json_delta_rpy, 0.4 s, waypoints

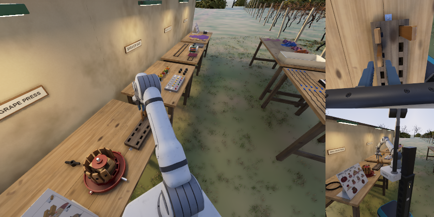R 729 -120 168, 1 0 -100, -79 -61 -1, 24. Base. Camera -4 108 844, 64 -38 -67, -50 -86 0

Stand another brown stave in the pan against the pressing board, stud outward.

{"arm": {"position": {"x": 0.4, "y": -0.8, "z": -34.0}, "rotation": {"roll": -0.2, "pitch": 0.7, "yaw": 0.0}}, "base": {"forward": 0.1, "left": 0.0, "turn_left": 0.0}}
